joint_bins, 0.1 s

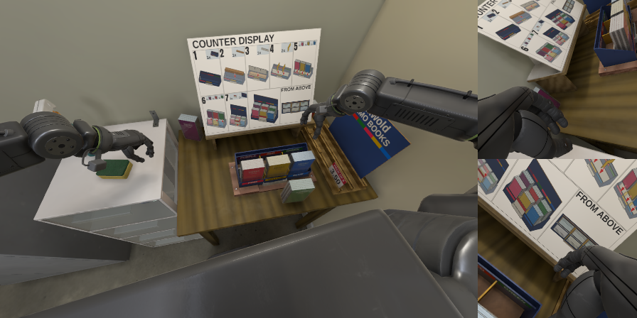R joints 113 87 -120 122 70 -60 46, 440 -355 172, -15 7 -99, 99 -7 -15, 68, tips 13 -1 104, 20 79 105, 6 79 105, -8 34 55, -18 33 50. L joints 112 63 -124 121 87 -36 7, 462 179 179, 0 0 -100, -64 77 0, 13, tips 13 -27 105, 20 -52 106, 5 -52 105, -8 -34 55, -18 -32 50. Torso joints 766. Base. Head -15 57. Camera 120 -19 592, 53 -14 -84, -26 -97 0

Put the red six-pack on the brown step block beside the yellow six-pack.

127 126 131 110 141 132 108 215 128 128 128 128 128 128 128 128 128 128 128 128 128 128 128 128 128 128 128 128 128 128 41 128 128 128 128 128 128 128 128 128 128 128 128 128 128 128 128 128 128 128 128 128
